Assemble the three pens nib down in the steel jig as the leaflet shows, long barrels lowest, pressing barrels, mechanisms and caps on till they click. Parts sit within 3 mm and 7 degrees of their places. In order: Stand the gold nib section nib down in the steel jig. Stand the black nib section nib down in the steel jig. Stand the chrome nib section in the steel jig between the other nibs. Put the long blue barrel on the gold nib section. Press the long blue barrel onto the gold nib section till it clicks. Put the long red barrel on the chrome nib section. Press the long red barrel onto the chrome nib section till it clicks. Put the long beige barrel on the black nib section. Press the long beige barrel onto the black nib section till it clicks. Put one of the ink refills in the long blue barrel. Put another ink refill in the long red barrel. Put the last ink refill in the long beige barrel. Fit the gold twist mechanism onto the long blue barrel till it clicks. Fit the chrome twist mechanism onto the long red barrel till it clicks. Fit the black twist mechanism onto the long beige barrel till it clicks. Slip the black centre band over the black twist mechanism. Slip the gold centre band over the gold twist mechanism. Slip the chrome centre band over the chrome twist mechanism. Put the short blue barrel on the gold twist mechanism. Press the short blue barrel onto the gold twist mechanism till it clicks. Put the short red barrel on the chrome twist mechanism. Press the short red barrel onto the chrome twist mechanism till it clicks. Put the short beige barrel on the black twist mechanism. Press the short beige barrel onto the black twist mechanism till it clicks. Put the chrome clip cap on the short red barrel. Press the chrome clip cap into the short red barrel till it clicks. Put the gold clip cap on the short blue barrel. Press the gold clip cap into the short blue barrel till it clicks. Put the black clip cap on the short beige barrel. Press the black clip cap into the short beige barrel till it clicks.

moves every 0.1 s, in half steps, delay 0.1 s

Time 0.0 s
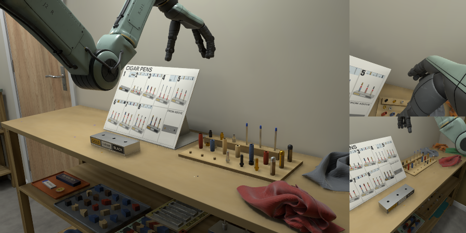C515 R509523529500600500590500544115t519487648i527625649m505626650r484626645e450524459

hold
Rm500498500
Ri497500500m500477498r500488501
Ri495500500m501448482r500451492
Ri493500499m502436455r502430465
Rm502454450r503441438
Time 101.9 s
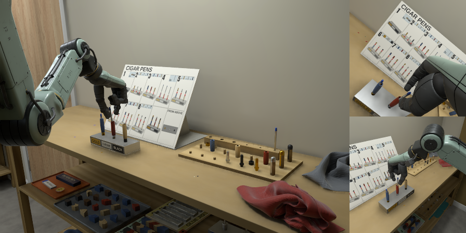C515 R441566536503600507561492579008t519536649i521576650m508552589r487548580e415548427

R501444499497500500500m500500501
R503444497
R504468496497500500500
R504492496496500501500
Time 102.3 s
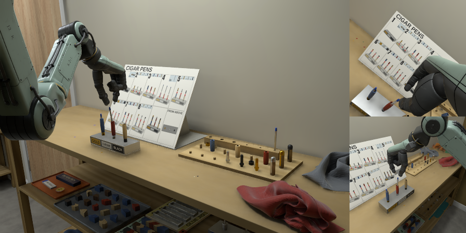C515 R442557535503600506561494579008t519536649i521576650m508552590r487548580e416546432

R503502497
hold
hold
hold
R494508497504500496500t500503499i500498499
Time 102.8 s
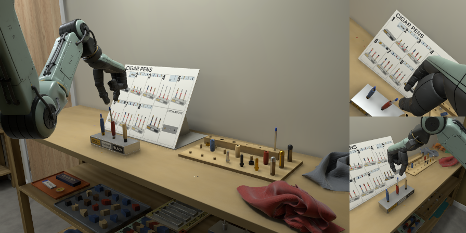C515 R442558535503600505561495579008t519536649i521576650m508552590r487548580e416546432

R489516494507500493500t501507498i501494498m500500498r500500498
R487520496507500493500t500502500i500499500m499500500r500499500
R492520497506500494500t500503500i500497500m500500499r500500499
R496520499t500505499i500495499m500500497r500500497
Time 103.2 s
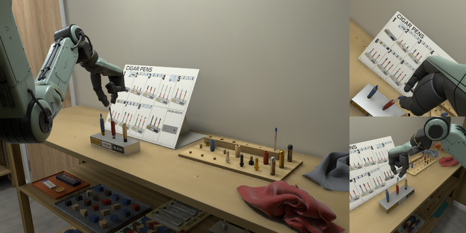C515 R440562534508599509560488579003t520540648i521573650m508552589r487548579e414548426

R500522500t500508498i501492498m500500496
R501520501t500497501i500503501m500500502r500500502
R501516501i499506502m500500503
R500510500t500493502i499506502
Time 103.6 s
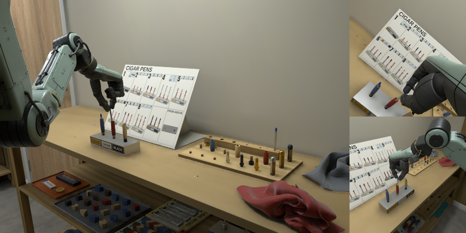C515 R440566534508599509560488579000t520543648i522570649m508552588r487548578e414548425

Rt500497500m500500501
hold
hold
Rt499503500i500497500
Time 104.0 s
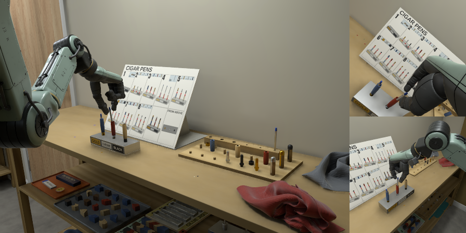C515 R440566534508599510560488579005t520538649i521574651m508552589r487548580e414549424

Rt500505500i501493500
Rt500505500
Rt500505500i501493500
Rt500504500i501493500
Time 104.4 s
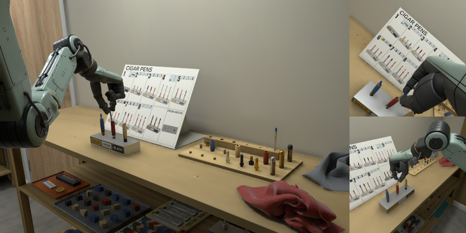C515 R440566534508599510560488579000t520544649i522567651m508552589r487548580e414549424

Rt500504500
Rt500502499
R500500500t501507497i501493497m500500497r500500497
Rt501508497m500500496r500500496
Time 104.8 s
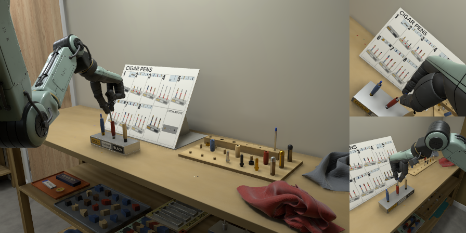C515 R440566534508599510560488579000t519543649i523563651m508552589r487548579e414549424

R500496500t501509497
R500490500t501509498m500500496r500500496
R500488500t502509498m500500496
R500490500i500497499m500500496r500500497
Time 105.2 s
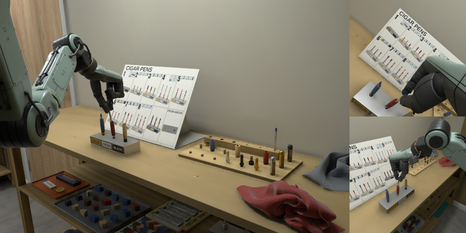C515 R440565534508599509560488579000t519542649i523561650m508552583r487548574e414548425

Rm500500496r500501497
R500498500
Rm500500497r500501497
hold
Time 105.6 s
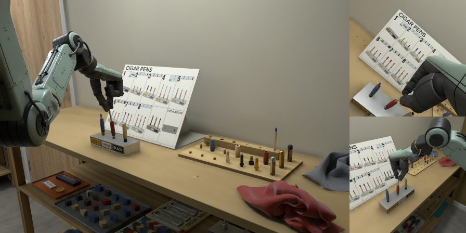C515 R440564534508599510560488579000t519542649i522562650m508552579r487550571e414548425

Rm500501498r500501498
R499492499
R499486499
R499482499
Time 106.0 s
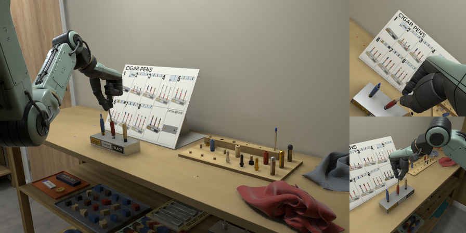C515 R440562534508599510560488579000t519542649i522562650m508553577r487550569e414548426

R499482499
R499482499
R500484497
R499484499
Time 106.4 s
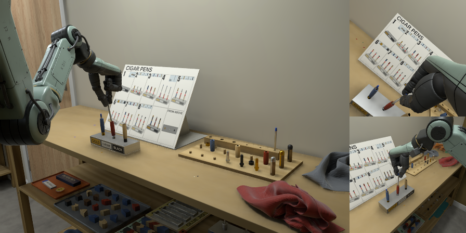C515 R439559534508599510560487579000t519542649i522562650m508553577r487550569e414548427

R499482499
R500482500
R500482500500500503500
R501484501
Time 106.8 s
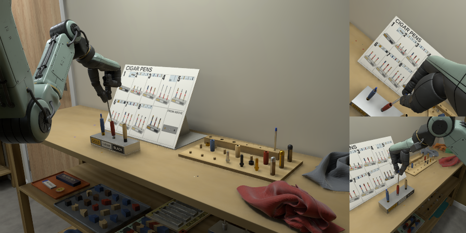C515 R439555534507599510560488579000t519542649i522562650m508553577r487550569e414547429

R503484503497500503500
R506486508492500506500
R508490511490500507500t502510497i500498499r500501499
R507496507493500504500
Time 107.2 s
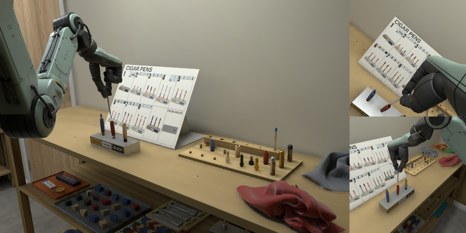C515 R440552535504600505561494579000t519542649i522562650m508553577r487551569e416545435

hold
hold
hold
hold
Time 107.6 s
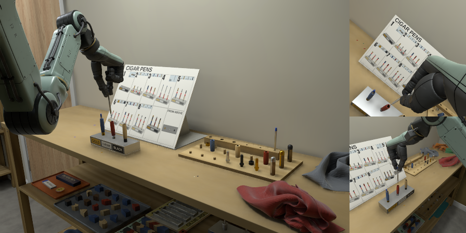C515 R440552535503600504561495579000t519543649i522562650m508553577r487551568e416545436

R501508496504500501500
R503514492508500503500
R503514492507500504500
R501512496
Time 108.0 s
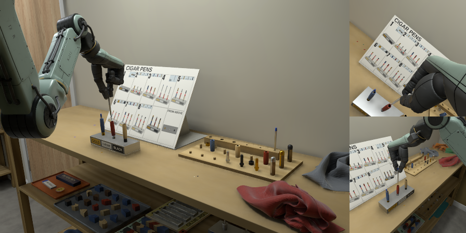C515 R441554534501600508561493579000t519543649i522562650m508553577r487551568e416546432

R500520500
R501528504
R501532504
R501532501
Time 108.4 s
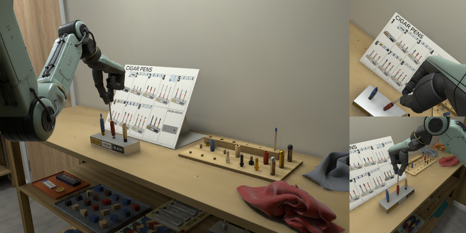C515 R441560535501600508561493579000t519543649i522562650m508553577r487551568e416547429

R501526499
R501522499
R500518500
R499514501
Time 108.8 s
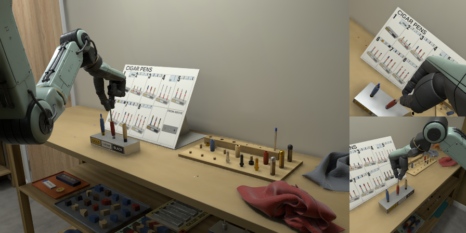C515 R441565535501600508561493579000t519543649i522562650m508553577r487551568e416548427

R499516501
R501520501
R503526500
R501528501
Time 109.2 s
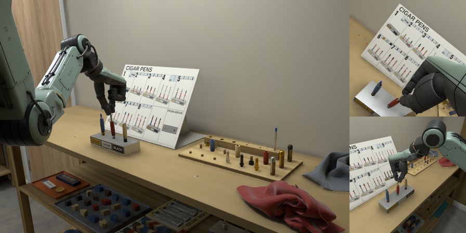C515 R441569535501600508561493579000t519543649i522562650m508553577r487551568e415548425

R500528500
R500524500
R500512500
R500504500
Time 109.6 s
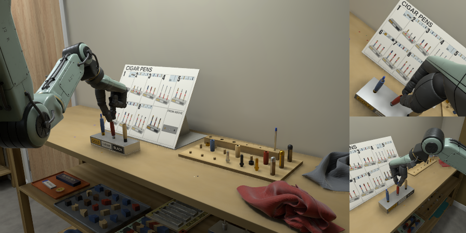C515 R441574535501600508561493579000t519543649i522562650m508553577r487551568e415549424

R500500500
hold
Rt502507498i500498499
Rt501502499i500499500
Rt500499500i500501500
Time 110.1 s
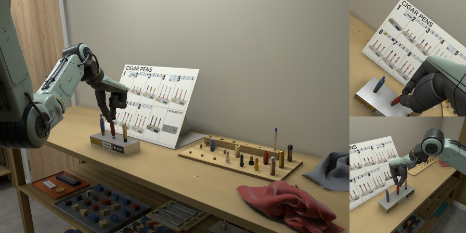C515 R441574535501600508561493579000t520542649i522562650m508553577r487551568e415549424

hold
Ri500502500
Rt500500499
Rt500498500i499506502
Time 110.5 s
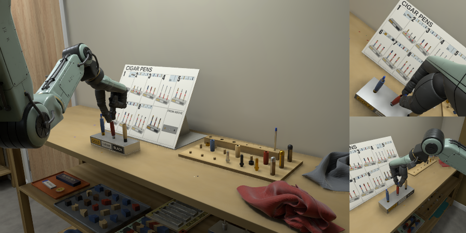C515 R441574535501600508561493579000t519540649i523561650m508553577r487551568e415549424

Rt500495499i497515502m500499504r500499503
Rt501493500i498518500m500500507r500498507
Rt500496500i498512500m500499508r500497508
Rt501500500i499504498m500500507r500499507
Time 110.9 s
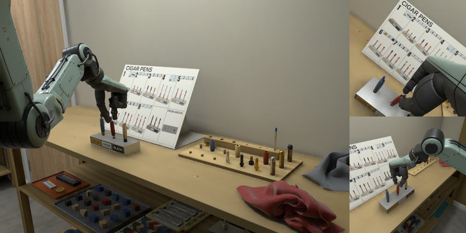C515 R441574535501600508561493579010t519534649i521574652m508553583r487550573e415549424

Rt500503500i500499499m500499504r500499505
R500498500t500503500m500500503r500500503
R500482500t499503500
R504466499t500503500i500499500r500500501
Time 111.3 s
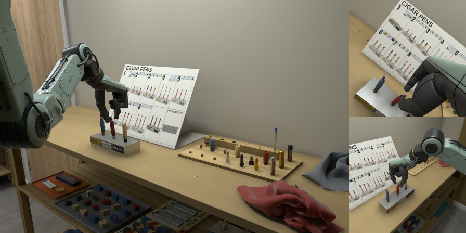C515 R441574535501600508561493579008t520536649i521575650m508552588r487548579e415549424

R521460493
R545464486m500500501
R574478478499500499500
R593494469
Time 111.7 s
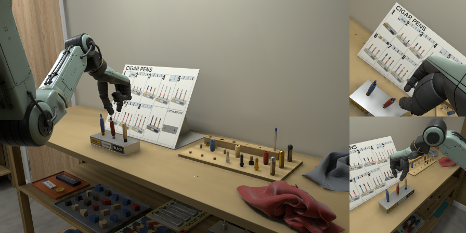C515 R448566533501600508561493579005t520538649i521574650m508552589r487548580e418548425

R602500466
R602500466
R602498466499500499500
R602500466
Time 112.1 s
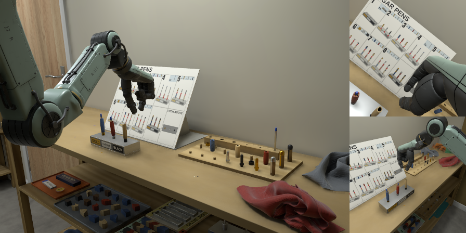C515 R471566526501600508560493579005t519538649i521574650m508552590r487548580e424548424

R602500466499500499500
R602500466
R602500466
R600498468
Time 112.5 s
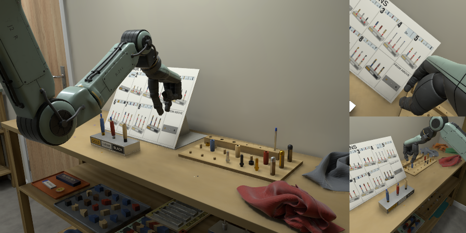C515 R494566518501600507560494580005t519538649i521574650m508552590r487548580e432546426

R600498468497502497500
R602500466
R602500466
R602500466
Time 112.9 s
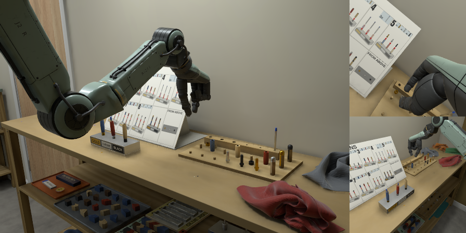C515 R516566511502600506560494579005t519538649i521574650m508552590r487548580e443542428

R602498466
R602498466500500497500
R600498468
R600498468499500499500
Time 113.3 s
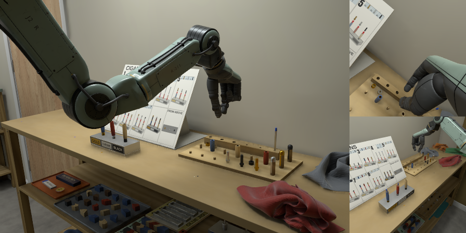C515 R542565502502600506560494580005t519539649i521574650m508552590r487548580e457536429

R602500466
R602500466
R595500468500502497500
R585500472
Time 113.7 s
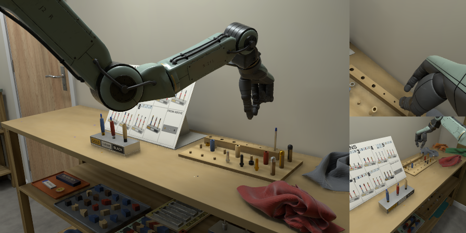C515 R562566496502600505560495580005t520539649i521574650m508552590r487548580e473526429

R559508480
R534514489500500497500
R514512497
hold
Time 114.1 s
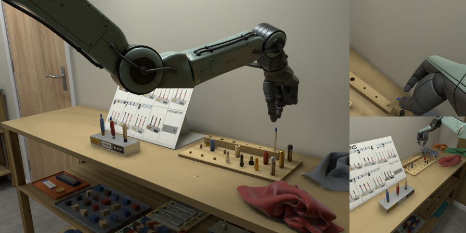C515 R574568492503600505560495580005t519539649i521574650m508552590r487548580e479521429

hold
hold
R499512501499500499500
R497526503
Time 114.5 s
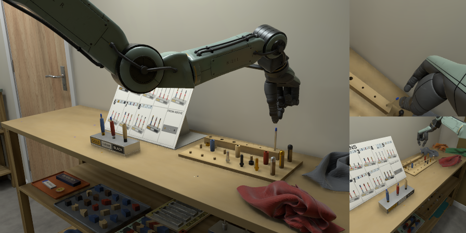C515 R574569492504600504560494580005t520539649i521574650m508552590r487548580e479521429

R497534503
R497534503
R497530500500502500500
R499524499
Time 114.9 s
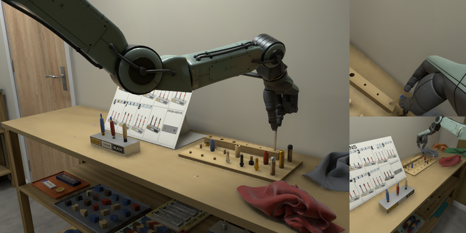C515 R573575493503600504560495580005t520539649i521574650m508552590r487548580e478522429

R500512500
R500502500
R500500500
hold
